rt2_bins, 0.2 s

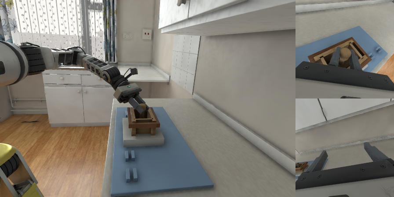R 364 -437 376, 94 33 -7, 33 -94 -3, 110. L 455 277 123, 73 -42 -55, -50 -87 0, 26. Base. Camera 505 -344 370, -5 95 -31, 100 7 5

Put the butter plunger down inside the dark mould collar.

0 128 128 128 128 128 128 0 128 128 128 128 128 129 134 128 128 128
